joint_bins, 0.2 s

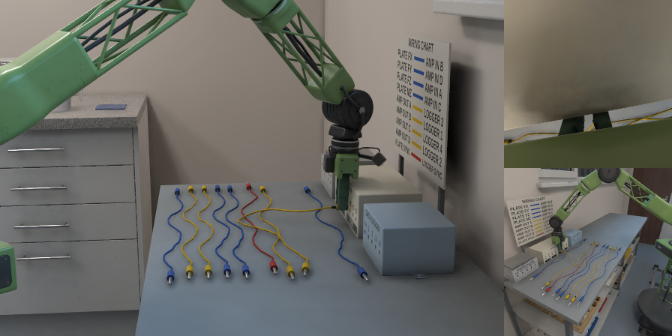R joints 13 54 84 2 45 26, 956 -209 32, -4 3 -100, -65 -76 0, 12. Torso joints 658. Base. Camera -433 -1349 538, 68 70 -22, 72 -70 -1

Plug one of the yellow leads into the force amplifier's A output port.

128 128 128 127 127 128 58 128 128 128 128
